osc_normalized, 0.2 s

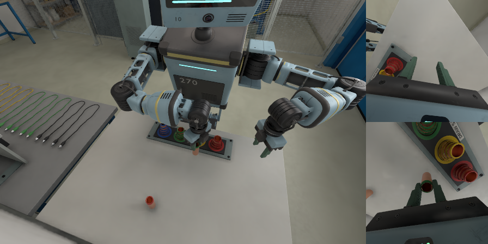R 406 76 116, 0 1 -100, -87 49 1, 28. L 367 330 154, 1 -1 -100, 87 49 0, 51. Base. Camera 801 143 727, -62 -20 -75, -31 95 0

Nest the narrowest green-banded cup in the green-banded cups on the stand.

[-0.177, -0.193, 0.111, 0.000, 0.000, 0.000, 0.67, 0.000, 0.000, 0.000, 0.000, 0.000, 0.000, 0.08, 0.000, 0.000, 0.000]
